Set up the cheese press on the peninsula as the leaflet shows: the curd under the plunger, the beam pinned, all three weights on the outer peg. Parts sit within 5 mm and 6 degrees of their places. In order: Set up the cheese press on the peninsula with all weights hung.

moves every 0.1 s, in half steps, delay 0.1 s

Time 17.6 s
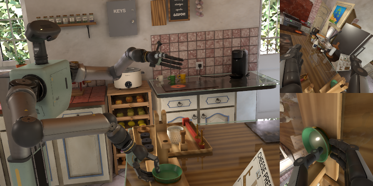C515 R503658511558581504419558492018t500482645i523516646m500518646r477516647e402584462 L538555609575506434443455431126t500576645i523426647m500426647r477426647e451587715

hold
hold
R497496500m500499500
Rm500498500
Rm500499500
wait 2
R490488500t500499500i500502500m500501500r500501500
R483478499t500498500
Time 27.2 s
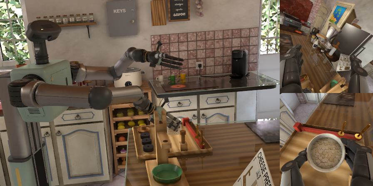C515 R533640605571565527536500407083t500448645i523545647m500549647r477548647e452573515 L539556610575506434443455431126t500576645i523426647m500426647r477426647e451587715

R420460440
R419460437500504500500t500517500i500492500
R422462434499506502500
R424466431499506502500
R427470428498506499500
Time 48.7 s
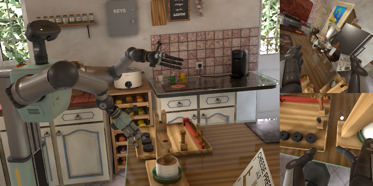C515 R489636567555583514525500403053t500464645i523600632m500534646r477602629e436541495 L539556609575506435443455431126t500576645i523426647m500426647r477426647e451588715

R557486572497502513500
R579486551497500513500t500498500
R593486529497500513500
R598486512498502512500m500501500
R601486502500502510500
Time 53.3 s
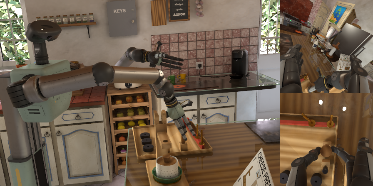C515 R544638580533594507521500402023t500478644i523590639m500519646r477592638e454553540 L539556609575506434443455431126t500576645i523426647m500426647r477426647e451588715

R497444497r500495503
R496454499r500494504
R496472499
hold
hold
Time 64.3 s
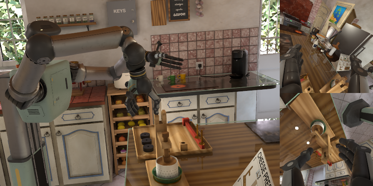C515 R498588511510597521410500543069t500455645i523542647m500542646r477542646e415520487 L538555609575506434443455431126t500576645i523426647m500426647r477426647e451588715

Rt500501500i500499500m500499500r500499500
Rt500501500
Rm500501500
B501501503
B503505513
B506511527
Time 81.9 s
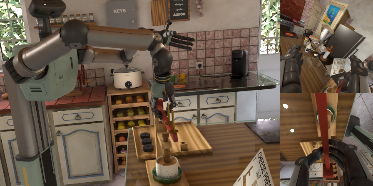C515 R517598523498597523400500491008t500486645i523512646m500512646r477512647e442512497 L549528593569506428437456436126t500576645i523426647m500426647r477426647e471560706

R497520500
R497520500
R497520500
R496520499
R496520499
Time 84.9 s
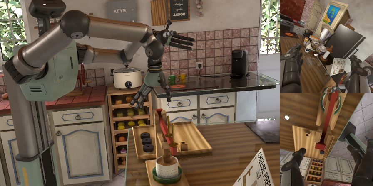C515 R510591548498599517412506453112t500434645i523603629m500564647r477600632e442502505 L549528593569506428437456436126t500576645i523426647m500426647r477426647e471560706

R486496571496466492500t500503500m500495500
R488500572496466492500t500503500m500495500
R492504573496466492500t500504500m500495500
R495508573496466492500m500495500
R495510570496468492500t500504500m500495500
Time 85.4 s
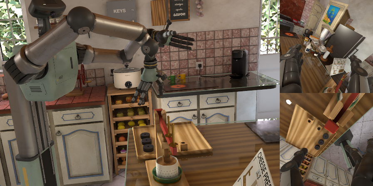C515 R508591568501599512433510427101t500439645i523603629m500557647r477600631e445500517 L549528593569506428437456436126t500576645i523426647m500426647r477426647e471560706

R497514570496466492500m500495500
R500518567496466492500t500504500m500495500
R501526565495466491500m500495500
R506530556495468491500t500504500m500495500
R506536543496466492500t500507500m500496500
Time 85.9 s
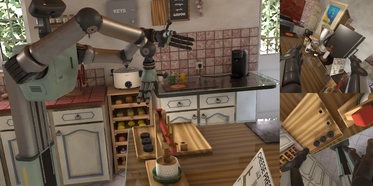C515 R510598587505600508460509409089t500443645i523603629m500550647r477600631e449501533 L549528593569506428437456436126t500576645i523426647m500426647r477426647e472560706

R509538528496466492500t500505500m500496500
R508544512496466492500t500507500m500496500
R509548502496466492500t500504500m500495500
R511548493496466492500t500506500m500496500
R511550486496466492500t500504500m500495500e514532501
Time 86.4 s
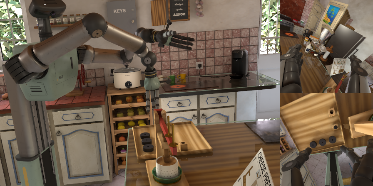C515 R513611591509599506493507400076t500450645i523603629m500544647r477600631e452506540 L549528593569506428437456436126t500576645i523426647m500426647r477426647e472560706

R509550482496468492500t500506500m500496500e519544487
R510554475495466491500t500504500m500495500e518546481
R512554469496466492500t500506500m500496500e515546479
R511556465496466492500t500503500m500495500e514544480
R510556462496468492500t500504500e510540478
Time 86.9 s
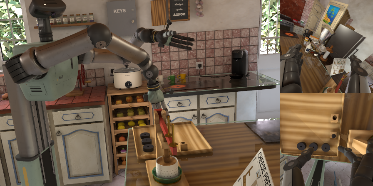C515 R517626584514599506526502403063t500457645i523603629m500538647r477601631e456518534 L549529593569506428437456436126t500576645i523426647m500426647r477426647e472560706

R509552464496470492500t500504500m500496500e510544475
R507544469498476493500t500505500
R506528477499484494500t500505500
R503512487498492496500t500502500m500497500
Rt500506499i500497503m500490498r500500499
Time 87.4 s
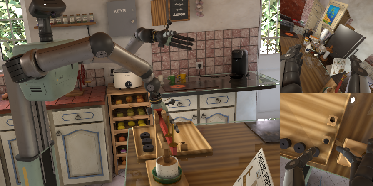C515 R520636577518598507544498410054t500462645i523603629m500534647r477601631e458524530 L549528593569506428437456436126t500576645i523426647m500426647r477426647e471560706

R496498499t500501500i500500501m500500499r500502498
R496498499500500500500t500502500m500503501r500504497
R497500497t500501500i500501499m500504501r500504496
R497510500t500502500r500503497
R500522503m500498500e508532506
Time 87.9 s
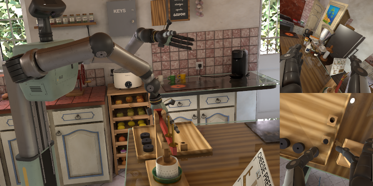C515 R520637577518598506544497410051t500465645i523601631m500533647r477602629e458525530 L549528593569506428437456436126t500576645i523426647m500426647r477426647e472560706

R503536505e510544510
R503544505t500504499i500501499m500493499r500498502e510552513
R503544505500498500500t500502500i500502498m500499500r500501500
R503536503t500504500m500497500
R500528500t500502500i500502498m500497500r500500499
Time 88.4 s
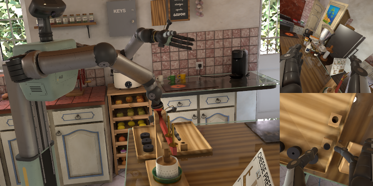C515 R522649578518598506545498411044t500468645i523600631m500529646r477603629e460536533 L549528593569506428437456436126t500576645i523426647m500426647r477426647e471560706

R498520499t500506499i500500499m500490498r500498502
R498510499t500502500i500502498m500499500r500501499
Rt500504499m500496499r500502498
R497498497t500500501m500504501r500503497
R497498497t500501501i500504496m500500501r500502498
Rt500504501m500497501
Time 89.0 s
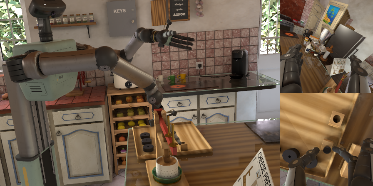C515 R522652578518598506545498411036t500471645i523599632m500525646r477600632e460538533 L549528593569506428437456436126t500576645i523426647m500426647r477426647e471560706

Rt500507500m500492500
Rt500510500m500489500
Rt500511500m500495500
Rt500505500m500495500
Rt500501499m500498499
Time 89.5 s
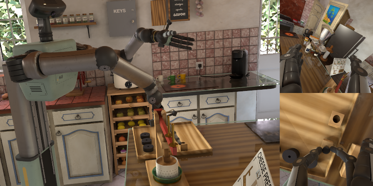C515 R522652578518598506545498411019t500481646i523598633m500518647r477600632e460538533 L549528593569506428437456436126t500576645i523426647m500426647r477426647e471560706

Rt500504498i500503497m500490496r500502498
Rt500509496i500500499m500483493r500498501
Rt500513495i500497502m500480492r500495504
R497496497i500496503r500494505
R497482497i500496503r500496503
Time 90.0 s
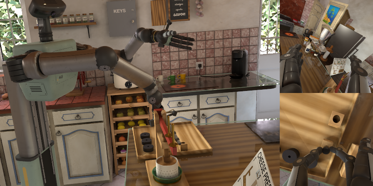C515 R522652578518598506545497411016t500481645i523592638m500515646r477593637e460538533 L549528593569506428437456436126t500576645i523426647m500426647r477426647e471560706

R497464500r500497502
R496452499i500499500
R497446497r500498502
R497448497r500497502
R497456497
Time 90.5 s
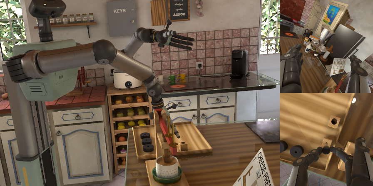C515 R522640578518598506545497411016t500481645i523585642m500515646r477589640e459530531 L549528593569506428437456436126t500576645i523426647m500426647r477426647e471560706

R497474497i500504498r500499500
hold
hold
hold
hold
Ri500499500
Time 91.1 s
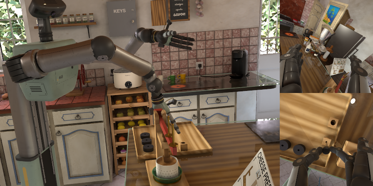C515 R522637578518598506545498411016t500481645i523588640m500515646r477583643e459528531 L549528593569506428437456436126t500576645i523426647m500426647r477426647e471560706

hold
Ri500498501
Ri500495503
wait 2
R495490503506506499500
R490482510513512497500
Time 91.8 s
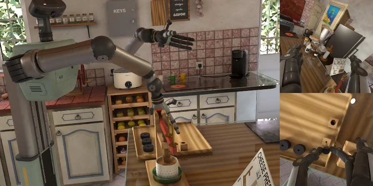C515 R522637578518598507545498411016t500481645i523583643m500515646r477583643e459527530 L549528593569506428437456436126t500576645i523426647m500426647r477426647e471560706

R484476513519518495500
R482470516523524493500
R481468518526526493500
R479470516526524493500
R477472512526524493500
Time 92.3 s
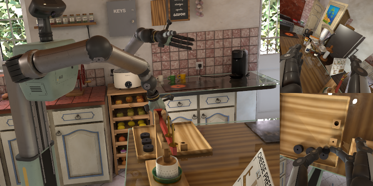C515 R518630583526594522526515405016t500481645i523582644m500515646r477583643e455527515 L549528593569506428437456436126t500576645i523426647m500426647r477426647e471560706

R477474510528526494500
R475474505528526494500
R473474504528524494500
R472476500526524493500
R471478497526526493500
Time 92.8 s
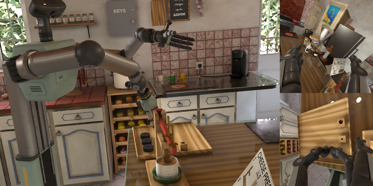C515 R513622586539584537505538408016t500481645i523582644m500515646r477583643e449531498 L549528593569506428437456436126t500576645i523426647m500426647r477426647e471560706

R471478495528526494500
R471478492529524493500
R468480489528524491500
R467482486526526493500
R467482484528526494500
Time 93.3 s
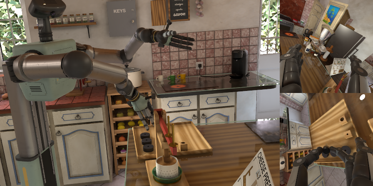C515 R506617584554571546487561422016t500481645i523582644m500515646r477583643e439538484 L549528593569506428437456436126t500576645i523426647m500426647r477426647e471560706

R467482481528524494500
R468484479526524493500e457534458
R468486476528526491500e454538458
R466488475528526491500
R470488473528526494500
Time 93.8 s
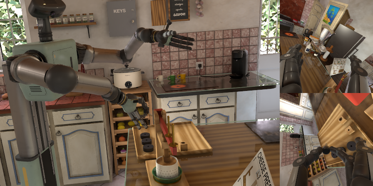C515 R498612579569555547475579444016t500481645i523582644m500515646r477583643e427549472 L549529593569506428437456436126t500576645i523426647m500426647r477426647e471560706

R474488471528524494500
R477490471528524491500
R478492470528526491500
R480492468528526491500
R482494468528526491500
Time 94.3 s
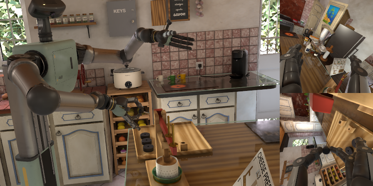C515 R491610570583539541470591473016t500481645i523582644m500515646r477583643e413564465 L549528593569506428437456436126t500576645i523426647m500426647r477426647e472560706

R485496467528526491500
R489496466528526491500e479560514
R491496464528526491500e483556517
R492498465528526491500e486556520
R492498465525526492500e490554522
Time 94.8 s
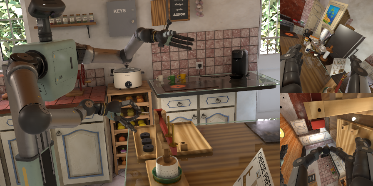C515 R488609560593525527472596505016t500481645i523582644m500515646r477583643e406579468 L549528593569506428437456436126t500576645i523426647m500426647r477426647e472560706

R493500464526528493500
R496500463528528491500e481556523
R499500463526526490500e467558525
R499500460526526493500e459558526
R500500462526526493500e465554528
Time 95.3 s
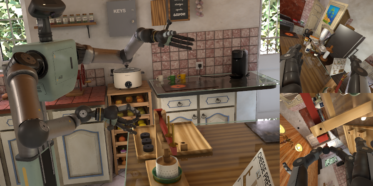C515 R488609550599514508484593534016t500481645i523582644m500515646r477583643e399594474 L549528593569506428437456436126t500576645i523426647m500426647r477426647e472560706

R502502463525524492500e473546527
R501502470519520495500e480534522
R500502477514514496500e486524517
R499500489507508498500e494512511
hold
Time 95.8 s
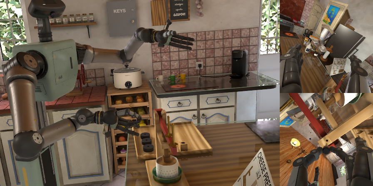C515 R489610541599510493496585552016t500481645i523582644m500515646r477583643e393602479 L549528593569506428437456436126t500576645i523426647m500426647r477426647e472560706

hold
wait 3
R499498502
hold
R499496502
hold
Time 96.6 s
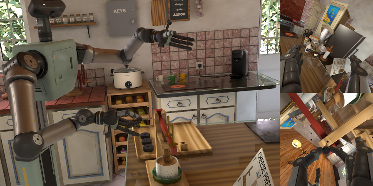C515 R489610541599510492496585553016t500481645i523582644m500515646r477583643e393602479 L549528593569506428437456436126t500576645i523426647m500426647r477426647e472560706

R497498500
R497500500
R501506498
R505510497e494504501
R508508496e490506502
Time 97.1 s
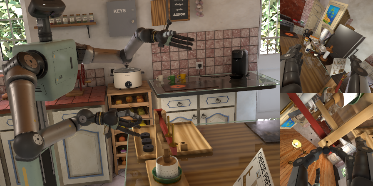C515 R490611541599510492496585553016t500481645i523582644m500515646r477583643e393603479 L549528593569506428437456436126t500576645i523426647m500426647r477426647e472560706

R510504498e493506505
R510500500e498504506
R507500501e498504506
R504498501
hold
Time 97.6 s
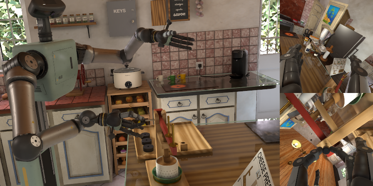C515 R493612541599510492496585553016t500481645i523582644m500515646r477583643e391604480 L549528593569506428437456436126t500576645i523426647m500426647r477426647e472560706

hold
hold
R504498501
R512498502e501508508
R517498501e497510510
R516500500e500508510
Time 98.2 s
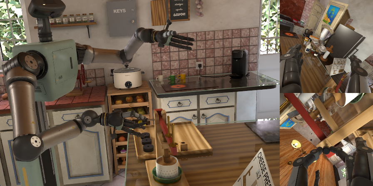C515 R496612541599510492496585553016t500481645i523582644m500515646r477583643e391605481 L549528593569506428437456436126t500576645i523426647m500426647r477426647e472560706

R514498501e508502506
R514498501
R517498501
R516498503
R514498501
